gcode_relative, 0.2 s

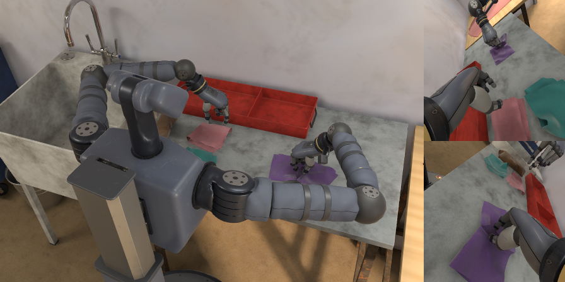R 476 -275 22, 0 -2 -100, -2 100 -2, 0, tips 16 40 122, 16 56 124, 6 45 62, -10 43 56, -22 42 51. L 479 46 131, 0 0 -100, -25 97 0, 20, tips 15 -23 124, 15 -72 125, 6 -44 74, -10 -40 66, -21 -39 59. Base. Camera -539 -555 1141, 62 39 -68, 48 -88 -6

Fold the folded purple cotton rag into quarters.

T1 G91 G1 X0.2 Y-0.3 Z9.8
T2 G91 G1 X0.5 Y-0.4 Z-0.4 A0.0 B0.0 C0.5 S19.8
